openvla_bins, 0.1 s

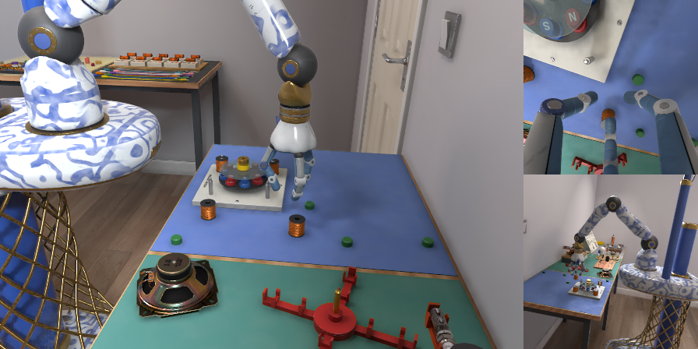R 61 26 869, -2 90 44, 96 14 -25, 44, tips 0 -30 147, 26 15 147, -26 15 147. Base. Camera 471, 1 -90 -44

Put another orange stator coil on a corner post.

131 136 117 128 128 128 80 128 128 128 128 128 128 128 128 128 128 128 128
